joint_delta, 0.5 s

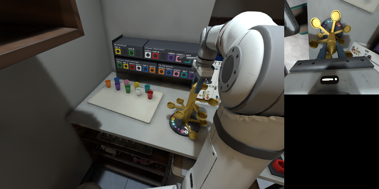R joints 22 4 101 0 75 75, 460 -160 266, 0 0 -100, 99 -13 0, 32. Torso joints 379. Base. Head -6 39. Camera 9 141 621, 77 -8 -63, -11 -99 0

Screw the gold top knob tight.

R500500500500500485468 B500500500
